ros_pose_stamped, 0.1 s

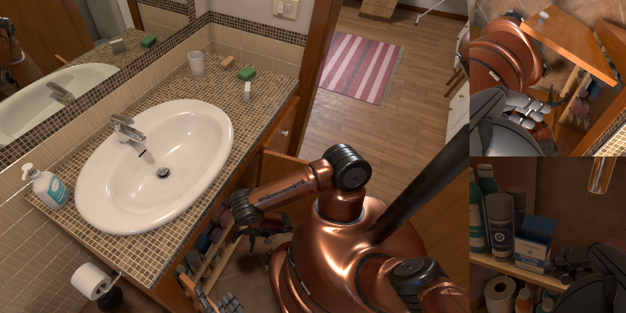R 336 -192 122, 51 44 -74, 66 -75 0, 76, tips 13 -5 105, 18 84 105, 3 84 105, -10 84 102. L 485 76 650, 31 -87 -38, 45 -21 87, 76, tips 12 5 104, 18 -83 106, 3 -84 105, -10 -84 102. Camera 462 198 1249, -15 -61 -78, -97 25 -1
right_pose: {position: {x: 0.3364, y: -0.1924, z: 0.1220}, orientation: {x: -0.874, y: -0.329, z: -0.337, w: 0.124}}
right_gripper: {position: 0.0757}
right_thumb: {thumb_x: 0.0126, thumb_y: -0.0048, thumb_z: 0.1046}
right_index: {index_x: 0.0180, index_y: 0.0836, index_z: 0.1055}
right_middle: {middle_x: 0.0033, middle_y: 0.0835, middle_z: 0.1054}
right_ring: {ring_x: -0.0103, ring_y: 0.0839, ring_z: 0.1020}
left_pose: {position: {x: 0.4845, y: 0.0757, z: 0.6499}, orientation: {x: 0.779, y: 0.286, z: -0.006, w: 0.558}}
left_gripper: {position: 0.0764}
left_thumb: {thumb_x: 0.0122, thumb_y: 0.0054, thumb_z: 0.1045}
left_index: {index_x: 0.0175, index_y: -0.0832, index_z: 0.1056}
left_middle: {middle_x: 0.0034, middle_y: -0.0839, middle_z: 0.1050}
left_ring: {ring_x: -0.0104, ring_y: -0.0837, ring_z: 0.1023}

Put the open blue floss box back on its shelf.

finished: true
